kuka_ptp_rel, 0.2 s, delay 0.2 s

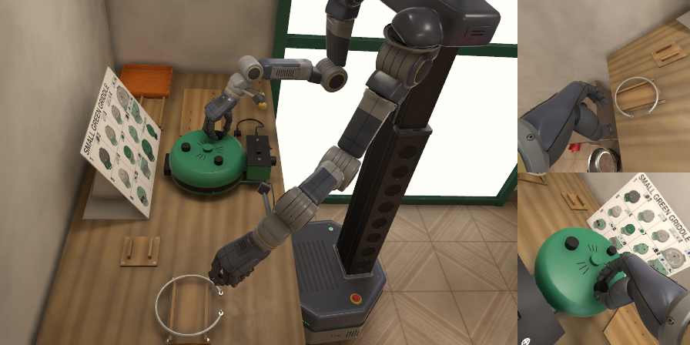R joints -27 4 16 95 6 -63 -11, 466 -93 123, -1 0 -100, 94 35 -1, 19, tips 16 28 125, 24 62 125, 6 64 125, -10 42 56, -22 41 51. L joints 32 33 17 77 14 -79 -39, 500 504 208, 0 0 -100, -99 -16 0, 42, tips 15 -18 124, 23 -75 126, 6 -75 125, -10 -40 66, -21 -39 60. Torso joints 746. Base. Camera 614 1081 1092, -18 -70 -69, -98 17 8

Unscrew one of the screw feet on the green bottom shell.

R: PTP_REL {A1 2.97, A2 7.26, A3 3.38, A4 -7.73, A5 6.97, A6 -12.69, A7 -25.54}
R: GRIP(4.5)
L: PTP_REL {A1 0.00, A2 0.07, A3 -0.01, A4 -0.09, A5 -0.03, A6 0.01, A7 0.01}
L: GRIP(42.0)
